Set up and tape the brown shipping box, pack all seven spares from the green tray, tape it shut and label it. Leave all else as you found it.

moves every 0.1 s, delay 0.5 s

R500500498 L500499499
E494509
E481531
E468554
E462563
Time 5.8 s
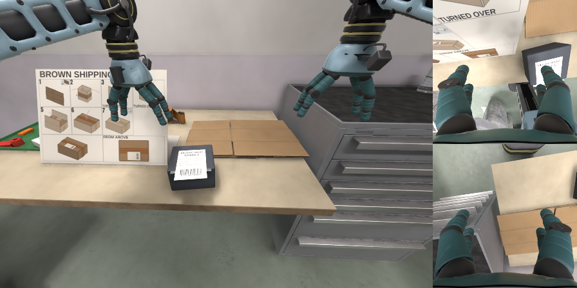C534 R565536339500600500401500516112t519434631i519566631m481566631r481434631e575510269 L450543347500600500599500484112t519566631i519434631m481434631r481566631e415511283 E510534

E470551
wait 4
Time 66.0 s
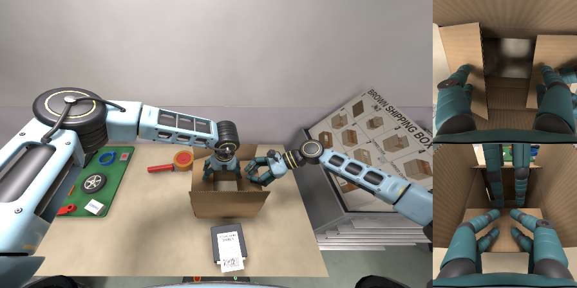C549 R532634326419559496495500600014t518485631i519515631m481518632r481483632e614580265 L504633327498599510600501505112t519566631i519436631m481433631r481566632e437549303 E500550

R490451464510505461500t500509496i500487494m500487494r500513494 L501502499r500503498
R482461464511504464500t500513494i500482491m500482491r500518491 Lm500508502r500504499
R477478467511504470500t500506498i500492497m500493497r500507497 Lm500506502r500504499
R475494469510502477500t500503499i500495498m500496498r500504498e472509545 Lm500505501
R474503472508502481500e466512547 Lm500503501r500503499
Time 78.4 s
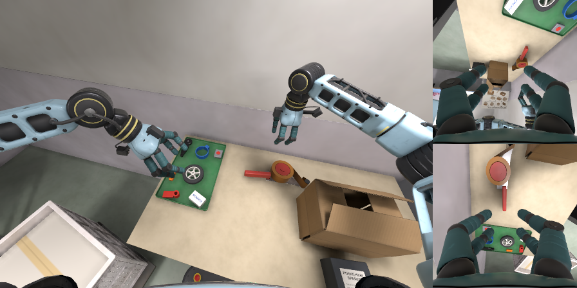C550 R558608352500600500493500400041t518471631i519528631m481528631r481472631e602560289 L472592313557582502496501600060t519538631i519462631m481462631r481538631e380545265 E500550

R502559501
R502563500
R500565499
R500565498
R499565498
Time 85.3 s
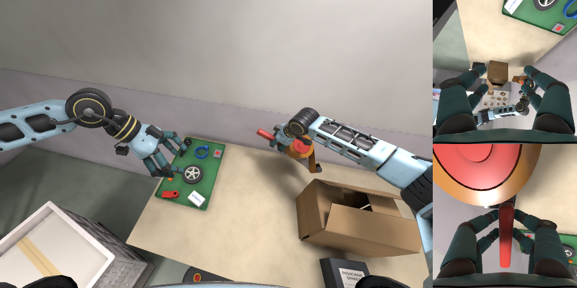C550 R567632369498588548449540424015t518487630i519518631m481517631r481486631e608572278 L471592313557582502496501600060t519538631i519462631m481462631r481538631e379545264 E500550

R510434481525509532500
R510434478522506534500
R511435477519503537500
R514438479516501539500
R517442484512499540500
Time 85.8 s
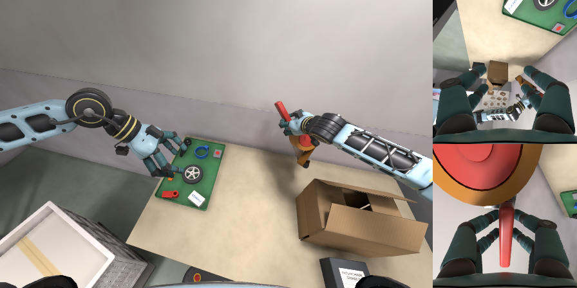C550 R573608374495556583417543465015t518487630i519518631m481517631r481486631e618569264 L471592313557582502496501600060t519538631i519462631m481462631r481538631e379545264 E500550

R522447492508499541500
R528451502505499542500
R526462506503499535500
R517477504502500522500
hold
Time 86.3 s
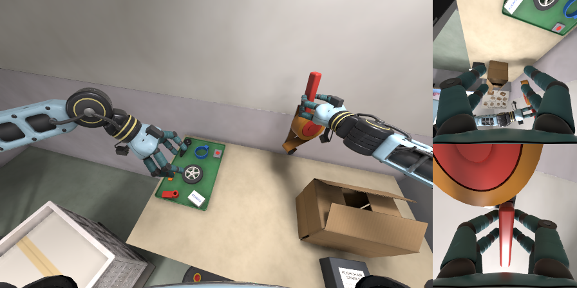C550 R578579366483520596402501483015t518487630i519518631m481517631r481486631e626558247 L471592313557582502496501600060t519538631i519462631m481462631r481538631e379545265 E500550

R502496498
hold
hold
B500499499
B497494492
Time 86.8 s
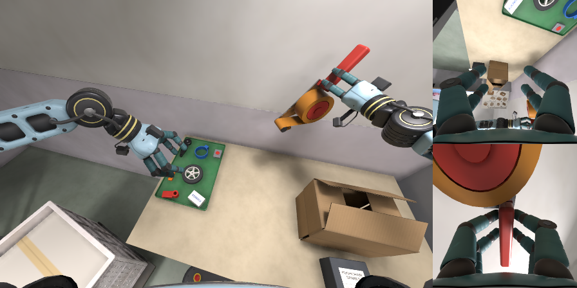C550 R588560366476501597415452480015t518487630i519518631m481517631r481486631e627550241 L471592313557582502496501600060t519538631i519462631m481462631r481538631e379545265 E500550

B493485478
B488475462
B483466448
B479459437
B477454431
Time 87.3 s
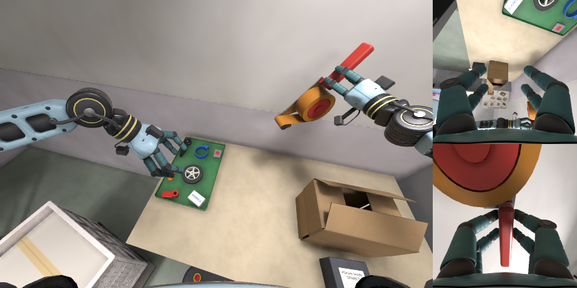C550 R589559366477500597416450480015t518487630i519518631m481517631r481486631e627550241 L471592313557582502496501600060t519538631i519462631m481462631r481538631e379545265 E500550

B477453429
B477455431
B479459437
B482465446
B487473459
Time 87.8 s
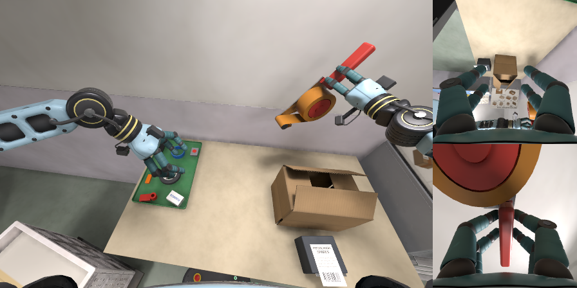C550 R589559366477501597416450480015t518487630i519518631m481517631r481486631e628550239 L472592312557582502496501600060t519538631i519462631m481462631r481538631e380545264 E500550

R495498500 B492483474
hold
hold
hold
hold
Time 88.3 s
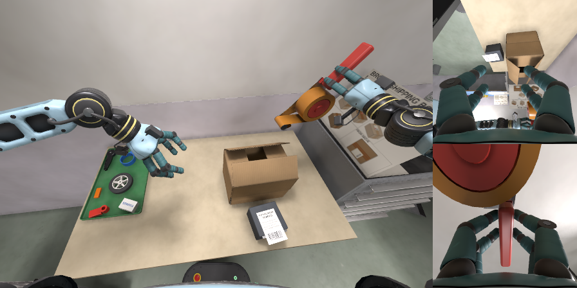C550 R588559366477500597416450480015t518486630i519517631m481517631r481486631e625550241 L470592313557582502496500600060t519538631i519462631m481462631r481538631e377545264 E500550

R503498496500500501500
hold
hold
hold
hold
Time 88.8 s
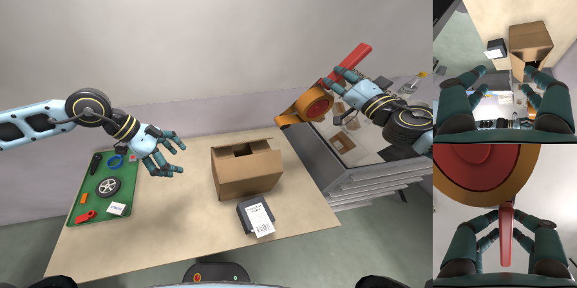C550 R588559366477501597415450480015t518486630i519517631m481517631r481486631e627551241 L471592313557582502496501600060t519538631i519462631m481462631r481538631e379545264 E500550

hold
hold
Rt500528484i500458470r500540471
hold
R500501498 L500502498
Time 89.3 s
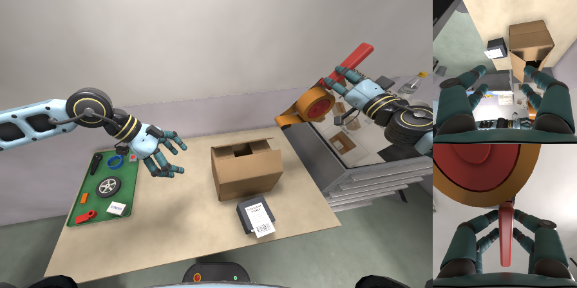C549 R589559366477501597416450480015t518486630i519517631m481517631r481486631e626550241 L471592313557582502496500600060t519538631i519462631m481462631r481538631e378545265 E500550

R499508498e500510501 L499509499e501509501
R499514498e500517501 L499515499e501516501
R499517498e500520501 L498517499e500519501
R499511498e500515501 L499511499e500513501
L499505498
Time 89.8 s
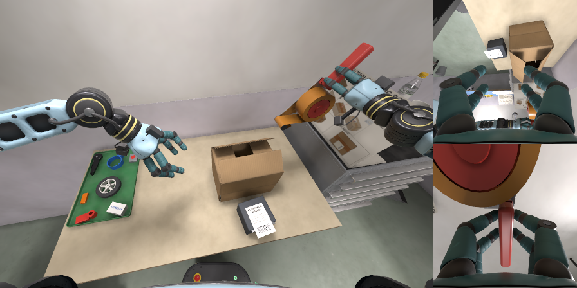C550 R589559366477501597416450480015t518486630i519517631m481517631r481486631e627550241 L471592313557582502496501600060t519538631i519462631m481462631r481538631e379545265 E500550

hold
hold
hold
hold
R496505495502500493500 L520509516500497500500
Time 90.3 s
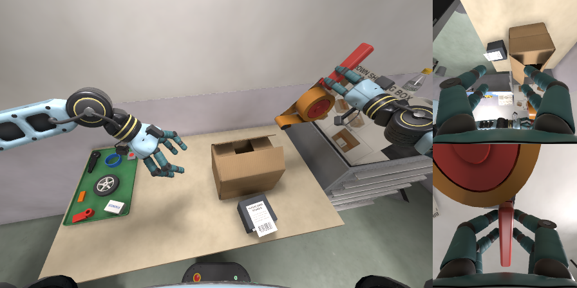C550 R589559366477501597416450480015t518486630i519517631m481517631r481486631e627550240 L471592313557582502496501600060t519538631i519462631m481462631r481538631e379545264 E500550

R492511491504501485500 L541517533500494500500
R489516489505501480500 L558523546500492500500
R489518489505501479500 L563524550501491500500
R488517488505501478500 L564525550502491500500
R487518487505501479500 L561526547502491499500e562506546
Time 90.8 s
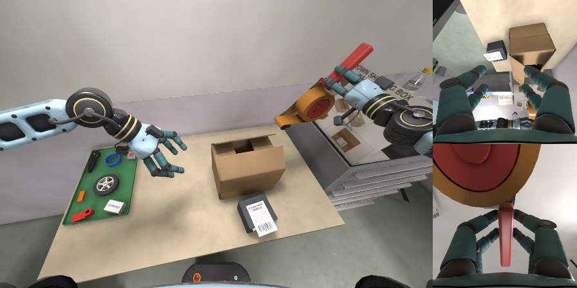C550 R589559366477501597416450480015t518486630i519517631m481517631r481486631e627550241 L471592313557582502496501600060t519538631i519462631m481462631r481538631e379545265 E500550

R487523488504500482500 L553529538502492499500
R488531491503500486500 L542534528502494499500
R490542494502500490500 L529541517
R491548496501500494500 L519545509
R491548496501500496500 L512543504
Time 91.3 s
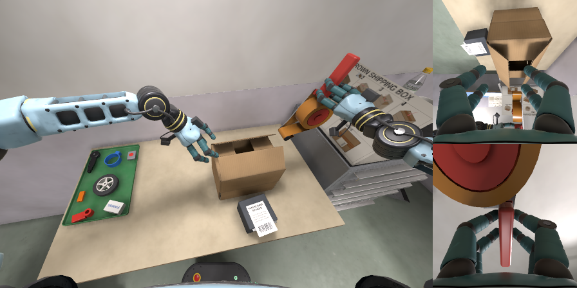C550 R584567362478500598405479479015t518486630i519517631m481517631r481486631e627550239 L495602333556583507485501599060t519538631i519462631m481462631r481538631e397545287 E500550

R491542496 L508539501
R492535497500500500500 L504532499501499500500
R492527497499500504500 L501526499t500499501
R489516497497500511500 L500518499
R487507497496500516500
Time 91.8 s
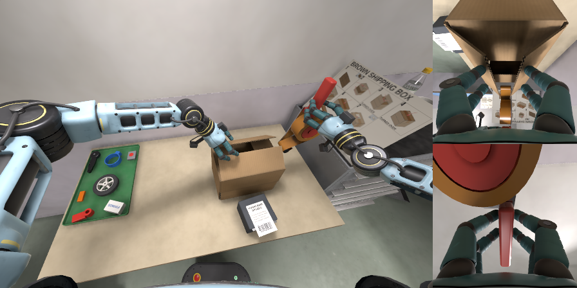C550 R580583360479500598402496479015t518486630i519517631m481517631r481486631e626555242 L511618344556582511480501598061t518539631i519462631m481462631r481538631e416552298 E500550

R489500498496499514500
R492497498497499510500i500461472r500539471 Lt501501500
R494493499i500463474r500539472 Li500498501
R495488499
R496483500t502532482i500465475r500538472 Lt501502501
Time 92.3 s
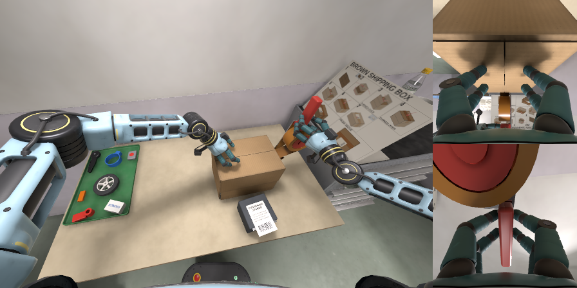C549 R577597359479500598403490479015t518485631i519516630m481517631r481486630e625564247 L513628345556582512479500598058t518537631i519463631m481462631r481538631e421558300 E500550

R496479499
R496478499
R494478499500500502500 Li500498502
R480477496502500494500 Lt501503500i500497502
R463477493504499484500
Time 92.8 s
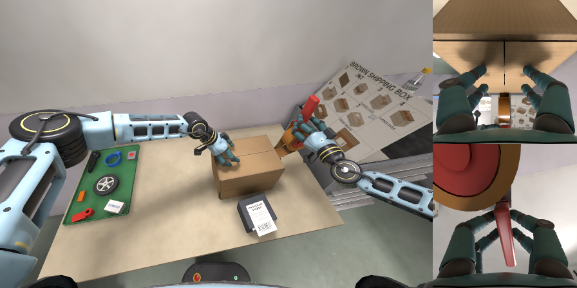C549 R575595359479500598404483479015t517482631i519513630m481518631r481487630e625564247 L512628346555582512479500598058t519537631i519463630m481462631r481538631e420557300 E500550

R447482489505499475500
R437488487506499469500 Lt500503500i500496501
R433497486507499466500
R434504486507499465500
R444507488506499473500 Li500495500
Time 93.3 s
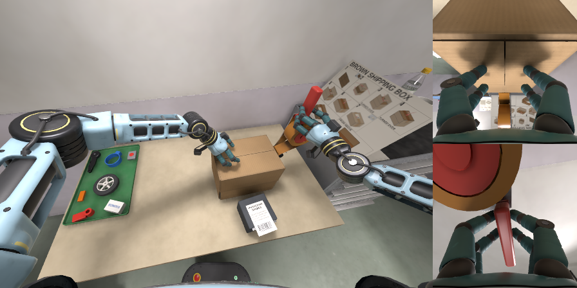C549 R572586358479500598403489479015t517482631i519513630m481518631r481487630e625560246 L512628346555582512479500598058t519537631i519463631m481462631r481538631e420557300 E500550

R455505490504499482500t501531484i499463474m499457470
R463504492502499491500 Li500495500
R469503493500499495500 L497505498
R474504495500500497500i499461473r499539471e486514516 L486493496501498498500i500494501
R479504496500500497500 L473478493501496496500
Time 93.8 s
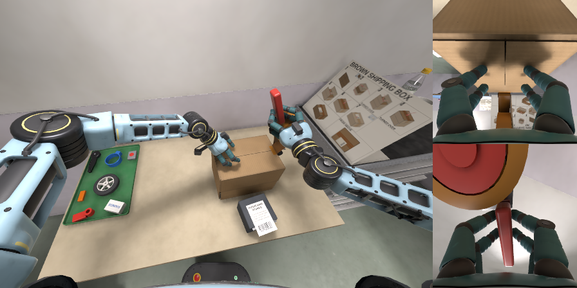C549 R548584353479500598410539481015t518484630i519515630m481518631r481486630e622571255 L513628346556582512479500598058t519538631i519464632m481462631r481538631e421558301 E500550

R481504496 L460460491502494494500i500495500
R483503494501499498500 L452449488502494493500t500499500i500501499
R485504494501499497500 L448444487502494493500t500498500i500504499
R487505495500500497500 L448443487502493493500e446480460
R488505497500500497500 L449443488502493493500
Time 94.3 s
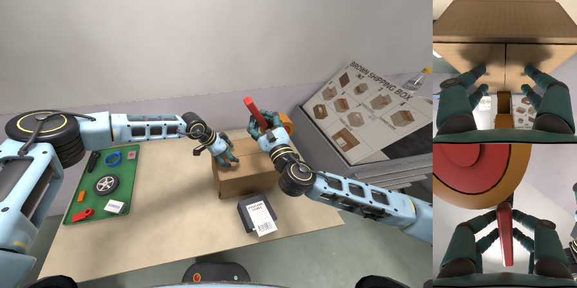C550 R533586350479500598417553482015t518484630i519515630m481518631r481487630e614581262 L510627345556582513477500597063t519540631i519460632m481462631r481538631e419557300 E500550

R486506497500500497500 L452443489502493493500
R480509495501500495500 L465439491503490492500
R474513493502500492500 L479434494504486492500
R468518492502500490500 L495429497505481491500
R465520491502500488500i499462474m499457469r499539472 L505427499505479491500e496476487
